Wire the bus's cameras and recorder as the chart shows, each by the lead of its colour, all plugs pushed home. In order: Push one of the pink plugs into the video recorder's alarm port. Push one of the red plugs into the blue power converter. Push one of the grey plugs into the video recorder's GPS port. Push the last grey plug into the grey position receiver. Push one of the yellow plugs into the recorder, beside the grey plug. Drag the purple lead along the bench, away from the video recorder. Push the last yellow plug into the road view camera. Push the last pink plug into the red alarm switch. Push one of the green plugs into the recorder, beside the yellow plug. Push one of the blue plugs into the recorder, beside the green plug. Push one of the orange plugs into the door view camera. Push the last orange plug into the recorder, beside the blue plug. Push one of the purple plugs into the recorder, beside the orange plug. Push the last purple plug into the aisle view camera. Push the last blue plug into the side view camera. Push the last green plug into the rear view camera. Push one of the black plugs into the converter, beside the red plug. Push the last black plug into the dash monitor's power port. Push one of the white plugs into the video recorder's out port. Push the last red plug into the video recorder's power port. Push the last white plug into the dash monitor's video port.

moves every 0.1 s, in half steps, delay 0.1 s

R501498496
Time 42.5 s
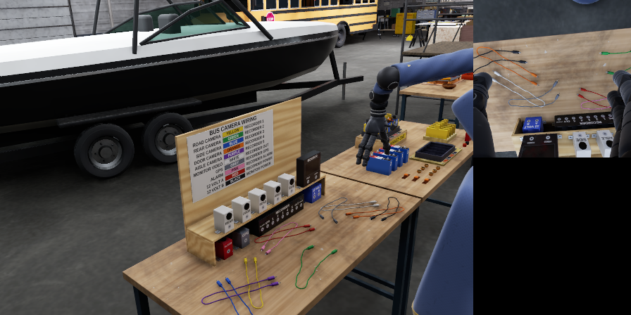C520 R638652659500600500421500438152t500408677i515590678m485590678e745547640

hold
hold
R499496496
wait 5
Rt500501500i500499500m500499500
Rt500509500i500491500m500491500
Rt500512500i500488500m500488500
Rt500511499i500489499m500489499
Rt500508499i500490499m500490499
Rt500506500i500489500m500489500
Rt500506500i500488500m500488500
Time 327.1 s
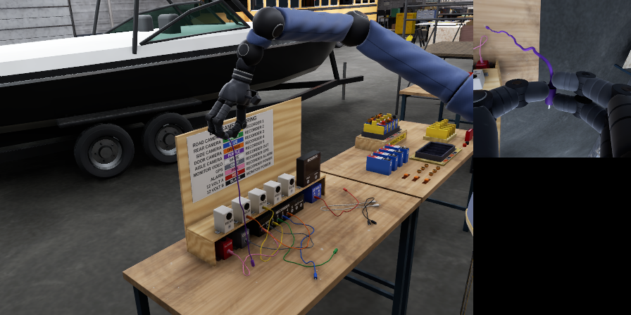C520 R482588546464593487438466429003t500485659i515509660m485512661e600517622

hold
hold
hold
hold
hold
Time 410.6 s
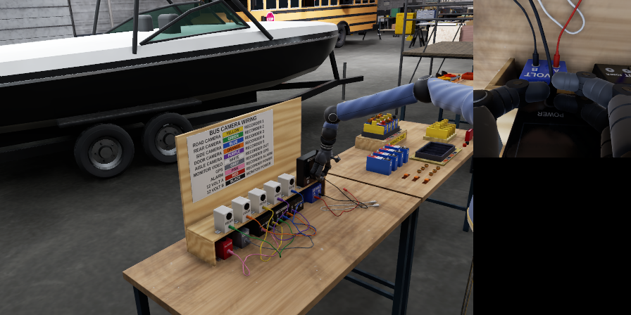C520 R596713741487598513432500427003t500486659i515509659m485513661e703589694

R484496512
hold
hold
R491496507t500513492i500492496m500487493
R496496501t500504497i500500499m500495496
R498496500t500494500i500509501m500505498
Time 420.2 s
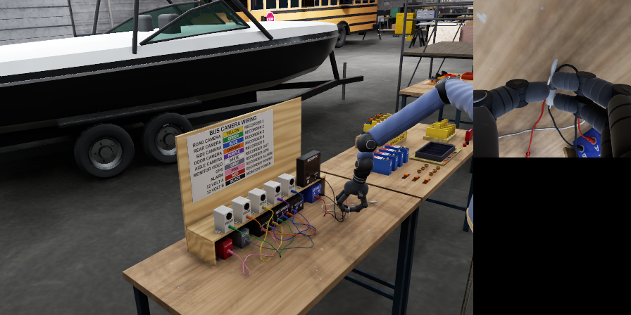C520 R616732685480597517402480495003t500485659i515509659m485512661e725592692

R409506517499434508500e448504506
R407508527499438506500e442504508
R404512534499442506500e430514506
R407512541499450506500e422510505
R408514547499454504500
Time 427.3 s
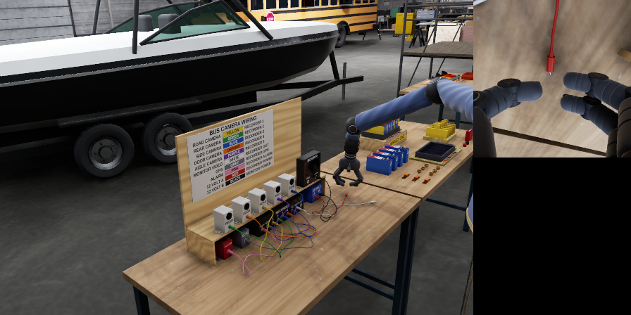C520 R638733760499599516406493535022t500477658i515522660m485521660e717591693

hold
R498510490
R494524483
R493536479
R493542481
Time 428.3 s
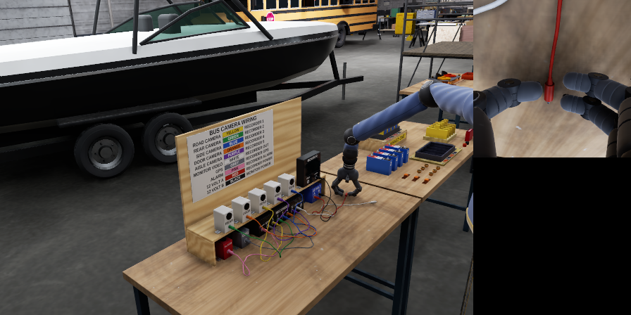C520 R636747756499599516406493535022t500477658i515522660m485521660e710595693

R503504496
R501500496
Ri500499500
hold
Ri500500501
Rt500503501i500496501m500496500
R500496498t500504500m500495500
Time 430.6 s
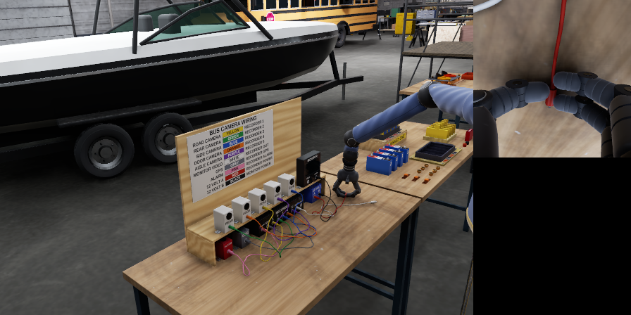C520 R636748756499599516406493535004t500485658i515510659m485512660e710595693

R500466498i500493496m500490495
R502454498t500511494i500492496
R502448498m500489495
R501452496
R502470498t500512493i500491495m500488494
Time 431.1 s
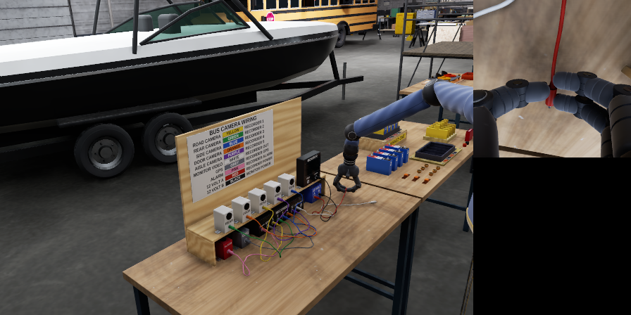C520 R636738756499599516406493534003t500486659i515510660m485512661e715593693

R500486498
Rt500514492i500490495m500487494
hold
Rt500515491i500489494m500486493
hold
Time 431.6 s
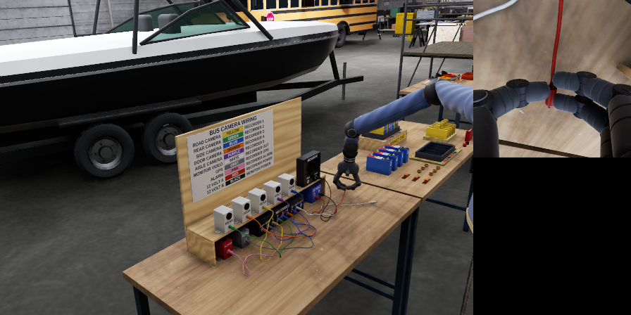C520 R636737756499599516406493535002t500486659i515510660m485512661e716592693

hold
hold
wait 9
R507482483500498500500
R511466465500494502500
R516452436502486502500
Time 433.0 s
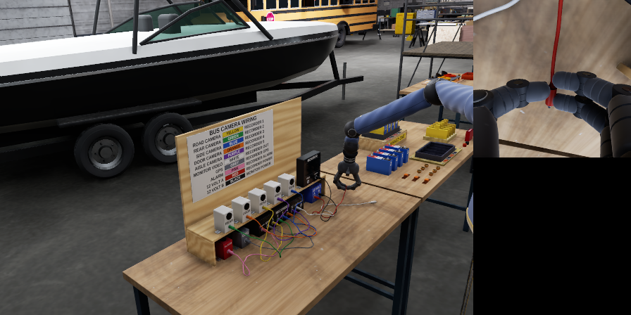C520 R636735755499599516406493534002t500486659i515510660m485512661e720591692

R517448412501476504500
R509450396501468504500
R504456391499464506500
R490466389499458506500
R480474390499454508500
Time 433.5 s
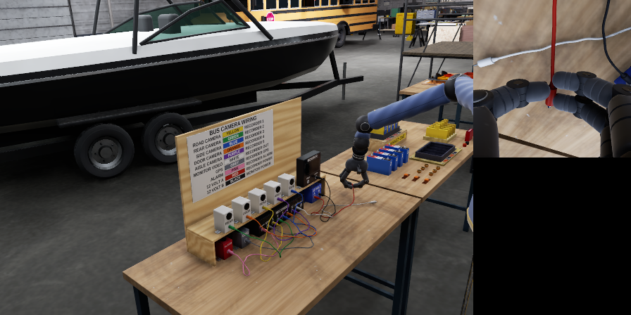C520 R638723731490598516401489509002t500486659i515510660m485512661e740587688

R463484393499450508500
R449494397497446508500
R433508409497444508500
R418518425495444509500
R407530446495448509500
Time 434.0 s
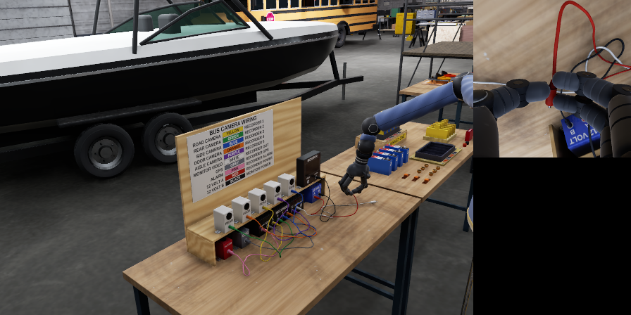C520 R625722706478597508408482464002t500486659i515510660m485512661e738587689

R400536467495452507500
R397542487495460505500e394518521
R396544503495466505500e382516517
R398542521497474506500e379514512
R402540534499480504500
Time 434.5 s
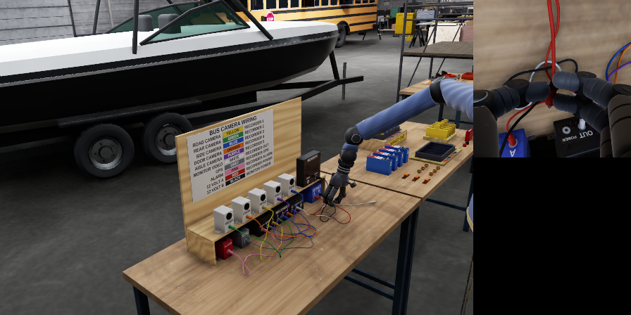C520 R599734701473596494429476434002t500486659i515510660m485512661e711592693

R413532544500488502500
R427524544500494502500
R448514537
R468506524502498502500
R488500512
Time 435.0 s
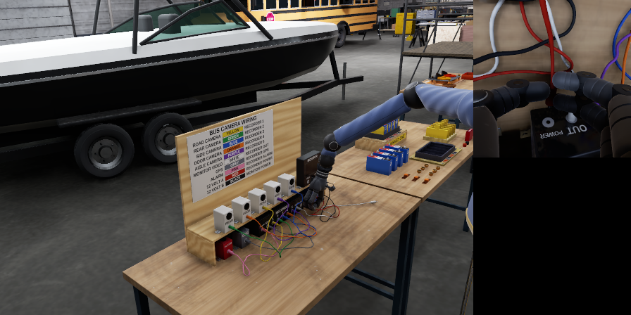C520 R579741711472596491435474428002t500486659i515509660m485512661e691596693

R498496502
hold
hold
hold
R500496498
R495494503
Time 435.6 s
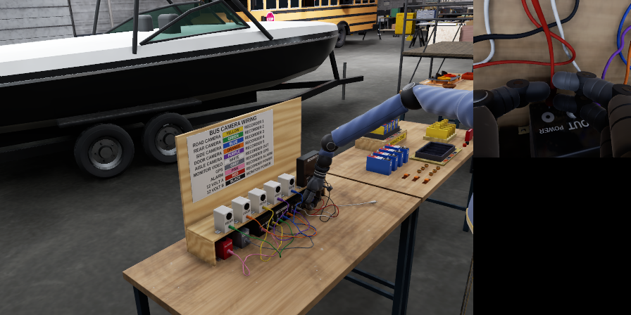C520 R578742712472595491436474428002t500486659i515509660m485512661e690596693

R491490509
R490490511
R491494509
R491498507
R491502507
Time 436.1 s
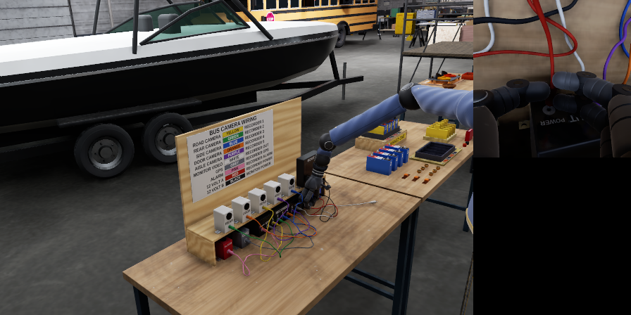C520 R575741715472595491436474428002t500486659i515509660m485512661e687597692

R491500507
R491496505
hold
hold
hold
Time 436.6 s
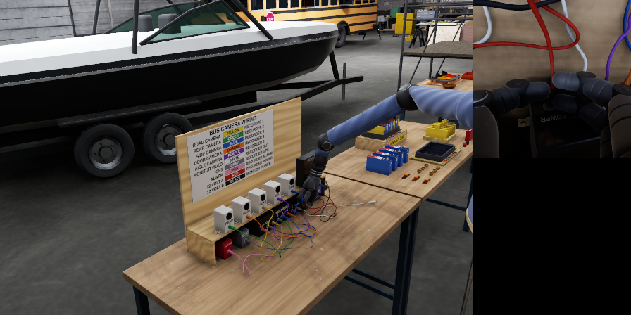C520 R574741716472596491436474428002t500486659i515510660m485512661e685597692

R495494505e482498497
R491494507
R488494510
R486494510
R486494510
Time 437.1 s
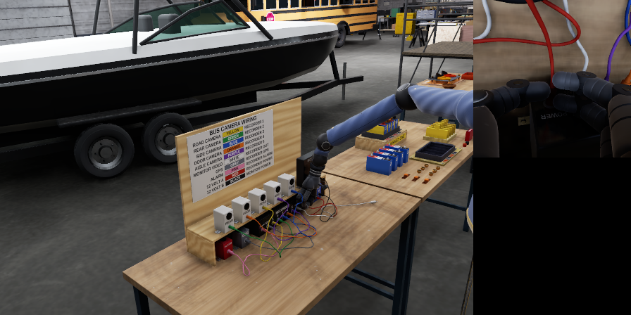C520 R573741717472596491436474428002t500486659i515510660m485512661e683596692

R486494512
R484494514
R484494514
R484494514
hold
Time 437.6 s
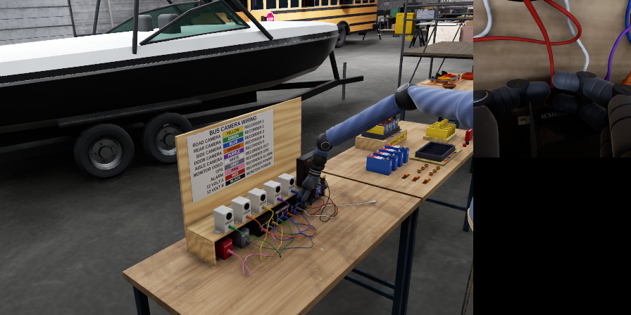C520 R573741717472596491436474428002t500486659i515509660m485512661e682597692

hold
R489494508t500513492i500491495m500487493
R493494503t500504496i500499498m500496496
R496494501t500495499i500509500m500506498
R498492500500502500500t500491500i500512500m500509499
R498492498t500490501i500512501m500510500
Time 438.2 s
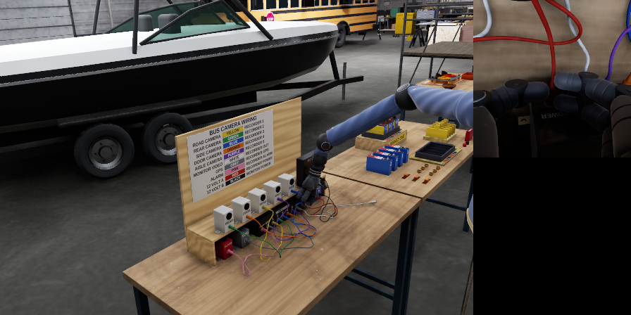C520 R573742718472596491436475428011t500482658i515516659m485515659e683597692

R501486494t500494501i500506501m500510502
R510474487500502500500t500499500m500510502
R526460478500506500500m500509502
R551446469500518498500i500499500m500502501
R570436462500530498500m500498500
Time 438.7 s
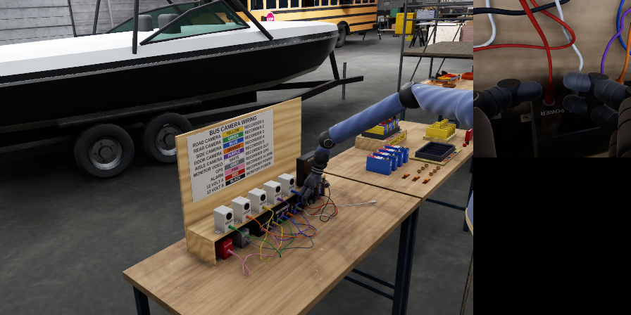C520 R578735714472596493431475432024t500477658i515522660m485526660e693594693

R582434464503544496500m500496500
R590440467503554496500
R591450475501564494500
R589460483501568494500
R588468491501572494500
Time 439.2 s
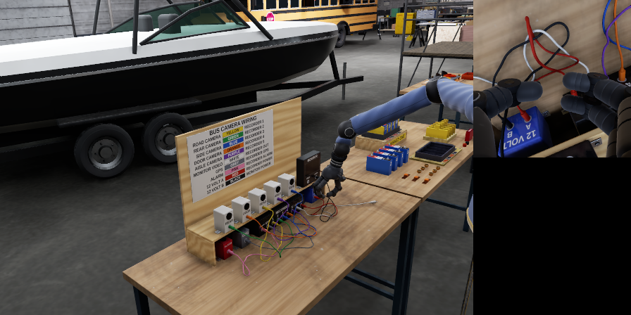C520 R601721708475596509406478473022t500477658i515521660m485522660e720590692

R589478499499572492500
R590484507499574492500
R589492513499576492500
R590498518497574491500
R591502524497572493500
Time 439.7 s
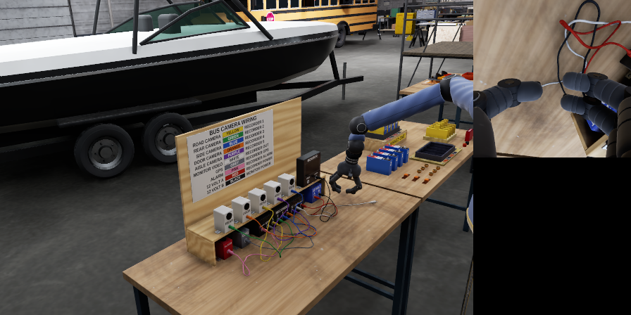C520 R624718710490598520408484537022t500477658i515521660m485522660e731589690

R592508532497572493500
R592512536497570493500
R591518538495568493500
R592522544495566495500
R590526548497562495500
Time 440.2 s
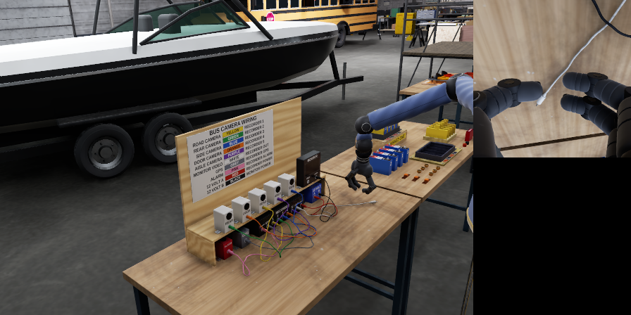C520 R648723720507598517447489584022t500477658i515521660m485522660e737588689

R590530550497558495500
R582532549496548497500
R572532545498540500500
R552526532498526500500
R532518519500514500500
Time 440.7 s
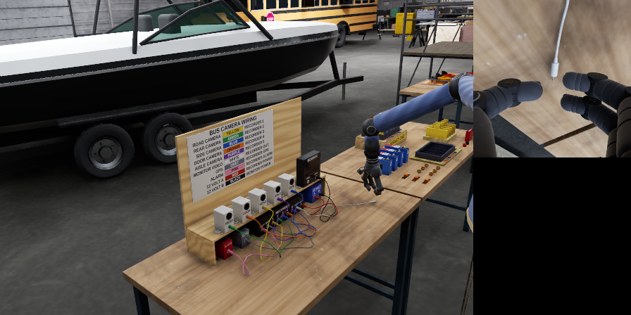C520 R667732733514599509484493598022t500477658i515521660m485522660e740588688

R513508506
Re494514499
hold
hold
hold
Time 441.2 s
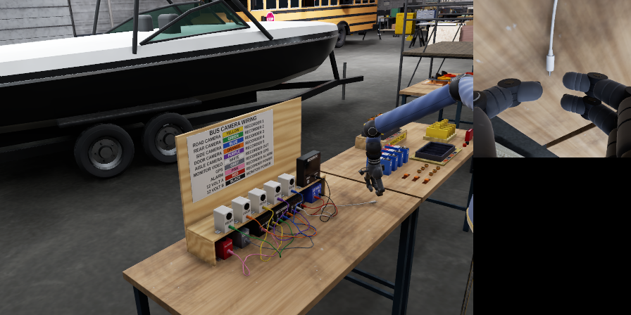C520 R669733734514599509486493599022t500477658i515521660m485522660e740588688

hold
hold
R492510497
R484524496500498500500
R478538497
R478542497500498500500
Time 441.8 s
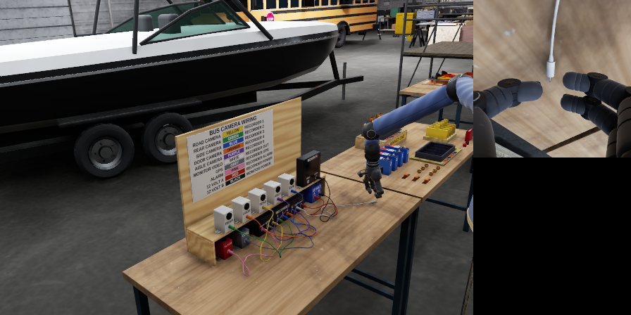C520 R666738733514599509485493599022t500477658i515521660m485522660e735589689

R484542498500498500500
R490536497
R498526498
R501516496
R503508496
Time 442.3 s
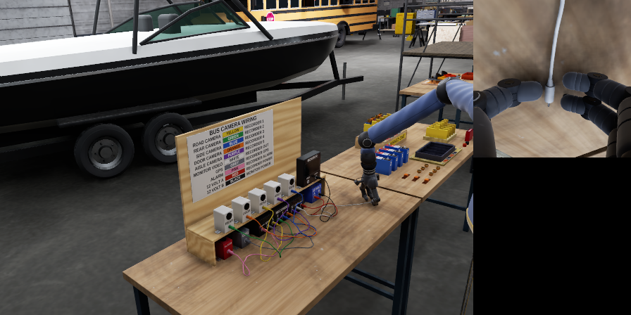C520 R664747734515598509484493599022t500477658i515521660m485522660e728592691

R501504496
hold
R500500498
Ri500501501
hold
Rt500503501i500497501m500495500
R502496498t500504501i500496501
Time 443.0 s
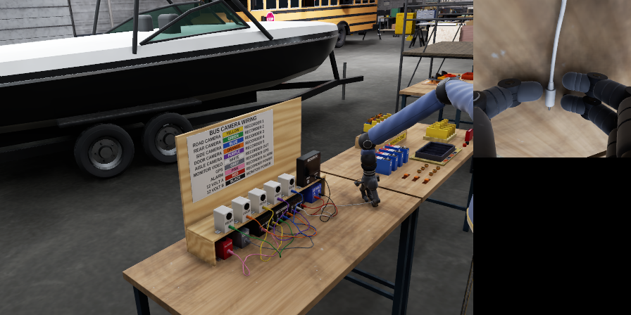C520 R664748734514599509484493599020t500478658i515521659m485521660e728592691

R502494498i500496501m500495500
Rt500504500i500495501m500495500
Rt500504500i500495500
Rt500504500
Rt500504497i500496498m500495498
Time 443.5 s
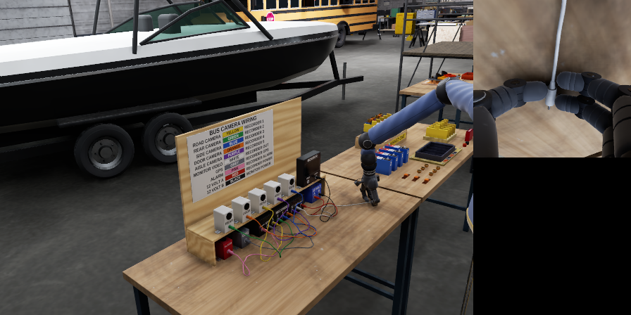C520 R664748734514599509484493599006t500485659i515513660m485514660e728592691

Rt500506496i500495497m500494497
Rt500503498i500497499m500496498
hold
Rt500503498i500497499m500495498
Ri500498499m500496498
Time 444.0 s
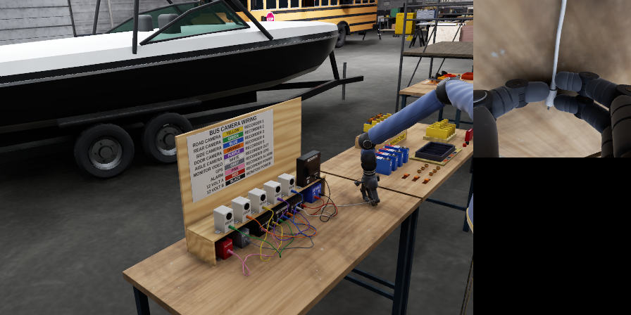C520 R664748734514599509484493599005t500485658i515512660m485513660e728592691

Rt500502499m500496499
Rt500503499
Rt500506497i500496498m500494497
Ri500495498m500493497
R500492498t500507496
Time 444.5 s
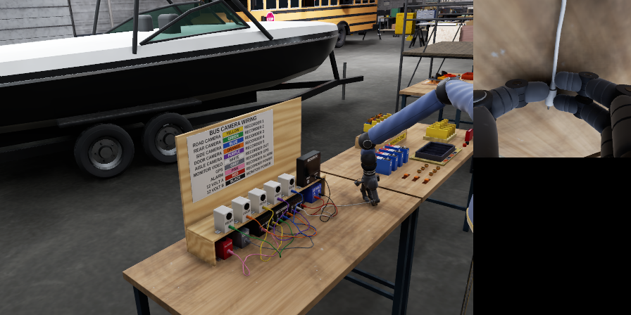C520 R664748734514599509484493599004t500485658i515511659m485512660e728592691

R500484498i500495497m500492496
R503468496t500508496i500494497
R503454496t500509495
R503448496i500494497m500491495
R500452498
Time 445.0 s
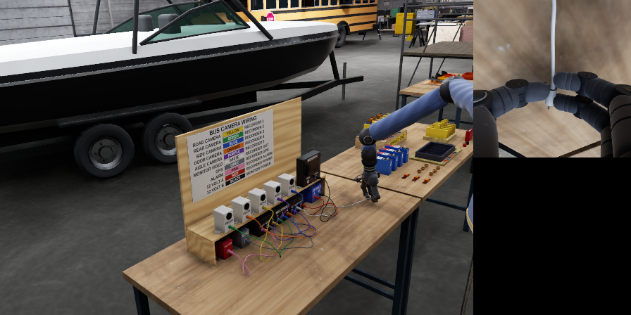C520 R664740734514599509484493598004t500485659i515510659m485512661e733590690

R502472498t500510494i500493496m500490495
R500488498
hold
Rt500512493i500492496m500489494
R499494496500498500500
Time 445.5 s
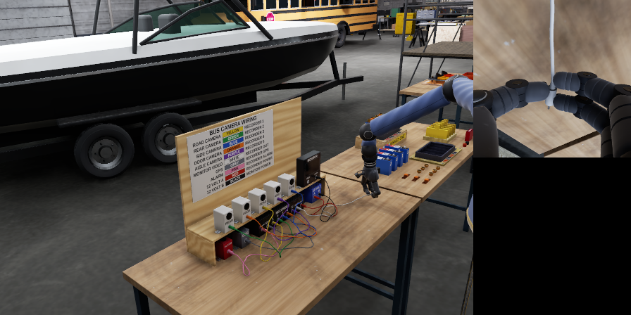C520 R664737734514599509484493599003t500485659i515510659m485512661e734589690

R492482489500494500500
R479468481500486500500t500513492i500491495m500487493
R456454467500468500500
R438448456500452500500
R428448453498440498500t500514491i500490494m500486492
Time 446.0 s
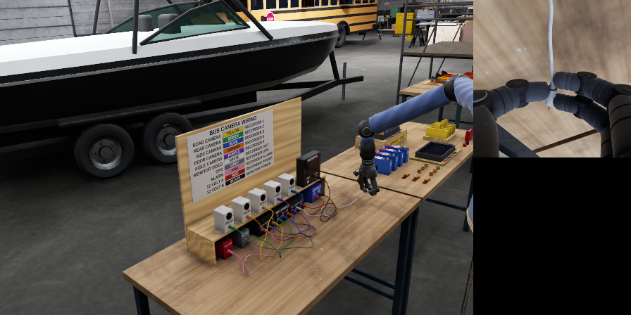C520 R655729728512599512464493593003t500486659i515510659m485512661e735589690

R426452455498434498500
R425458459498432498500
R427462463498430498500
R428464469498428498500
R429466471498426498500
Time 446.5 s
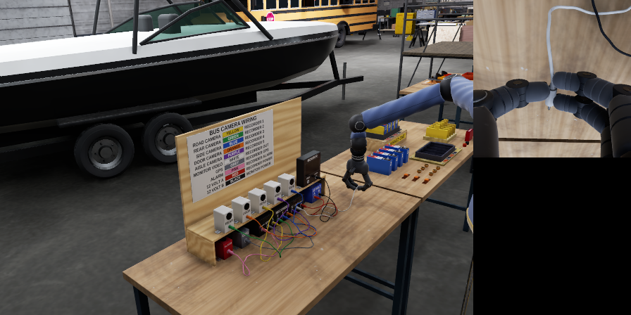C520 R636719719506599516416496555003t500486659i515510659m485512661e729589691

R431470476500426498500
R434474480500428498500
R432476484500426498500
R431478488500426498500
R430480494500426498500
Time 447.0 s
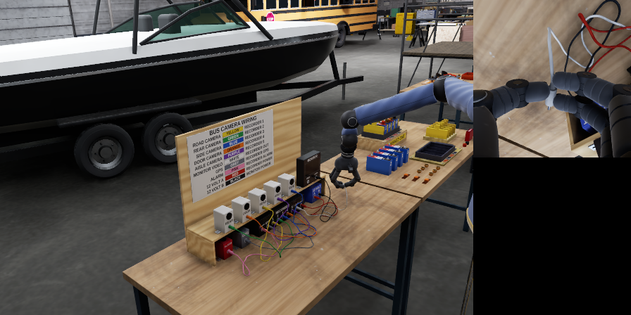C520 R617713714497599517400498490003t500486659i515510659m485512661e721590692

R429482500502426498500e461498506
R427488503502426500500e452496507
R423492513502430500500
R422500523502438500500
R429504530502452500500
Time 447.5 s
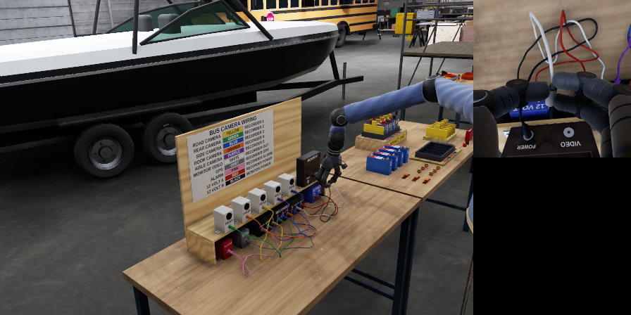C520 R597711717489599513425500433003t500486659i515510659m485512661e708589693

R450508525502472500500
R469506518502486500500
R489500508
R498496502
hold
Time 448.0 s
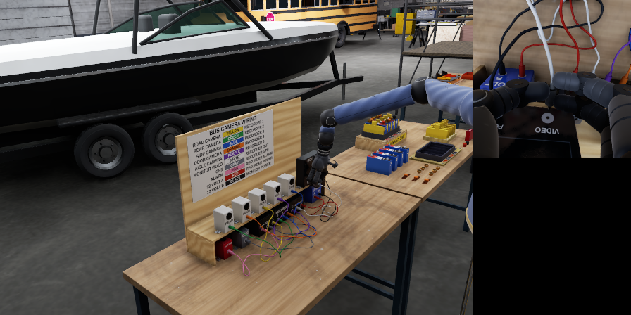C520 R589713722487599512435501424003t500486659i515510659m485512661e701590694

hold
hold
R496494501
R489492506
R489492508
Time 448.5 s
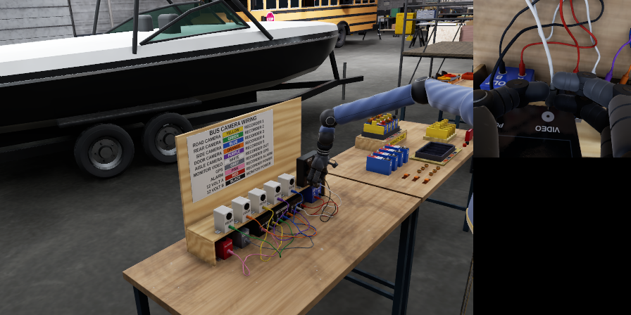C520 R588713723487598512435501424003t500486659i515510659m485512661e700590693

R491494507
R491498507
R491502507
R491500505
R493496505
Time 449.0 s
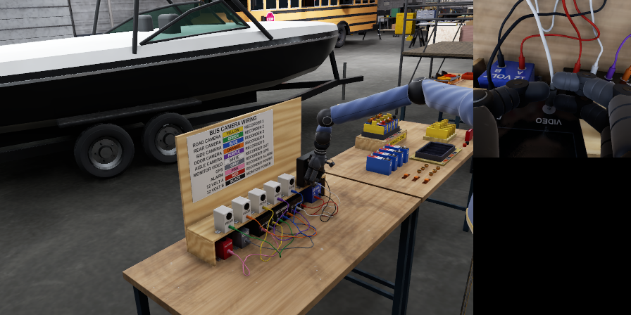C520 R585713725487598512435501424003t500486659i515509659m485512661e697591693

R495494503
hold
hold
hold
R498496502
R495494505
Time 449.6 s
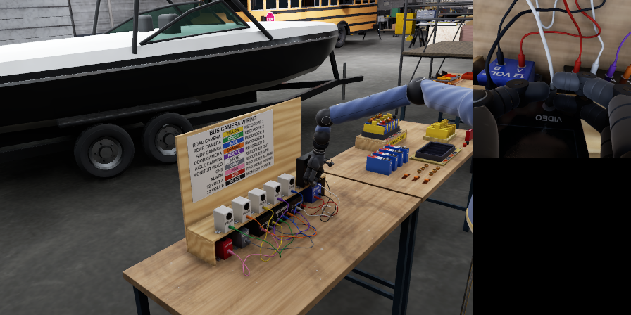C520 R584713726487598512435501424003t500486659i515509659m485512661e696591693

R491494507
R486494510
R486496512
R486496510
R486496510
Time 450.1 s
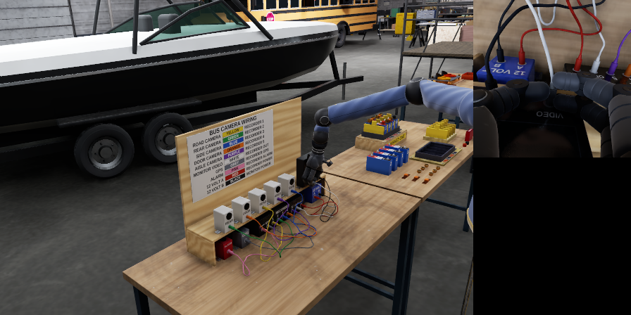C520 R583713727488599512435501424003t500486659i515509659m485512661e694591693

R484496512
hold
hold
R491496507t500512492i500492496m500488493
R495496503t500504496i500500498m500496496
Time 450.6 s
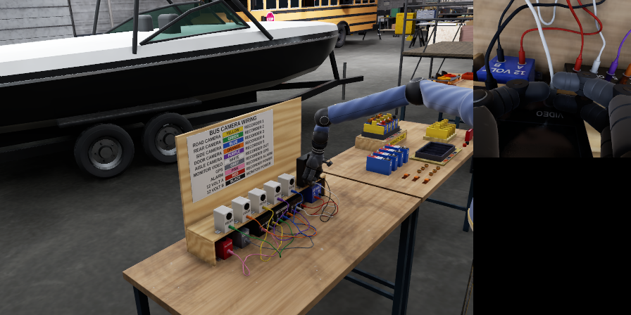C520 R583713727487598512435501424003t500486659i515510659m485512661e693591693

R498496500t500495499i500509501m500506499
R498494498t500491501i500511502m500509500
R501494496t500491502i500512503m500510501
R501490492i500506501m500510502
R509480483t500499500i500502500m500510502
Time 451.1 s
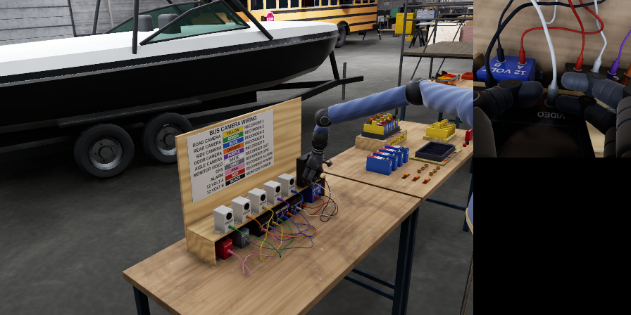C520 R583713728487598512435501424021t500477659i515522660m485519659e695591693

R522468473m500508502
R542456460m500502501
R559450446m500498500
R568452437m500496499
R571458434
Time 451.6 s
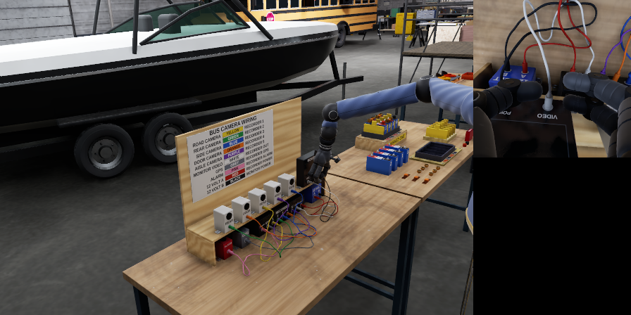C520 R594703717487598513435501424023t500477659i515522660m485523660e710589693

R571464432498500500500
R573472430
R569476433
R564480439
R548486452
